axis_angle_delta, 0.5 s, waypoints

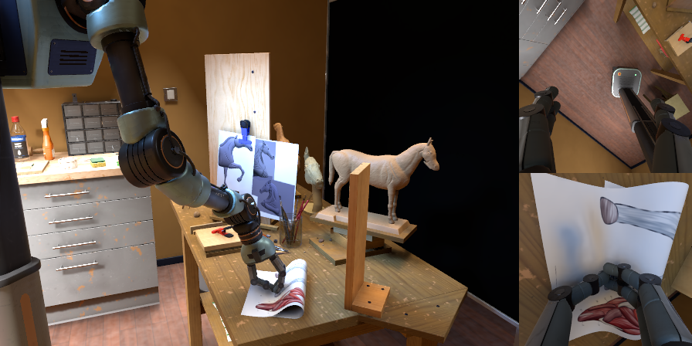R 310 -468 793, 15 -34 -93, 37 -85 37, 0, tips 0 -3 141, 12 5 144, -12 4 143. L 314 328 1377, 0 0 -100, 0 -100 0, 126, tips 0 75 145, 12 -74 147, -12 -74 147. Camera -561 -846 1353, 87 42 -25, 43 -90 -1

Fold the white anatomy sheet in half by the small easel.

right position: 0.2 -0.9 0.3; rotation: -0.91 -0.10 0.41 0.3; gripper: 4.1; thumb: 0.0 -3.0 0.7; index: 0.0 2.2 0.4; middle: 0.0 2.3 0.5
left position: 0.0 -0.1 0.0; rotation: 0.89 -0.46 -0.02 0.1
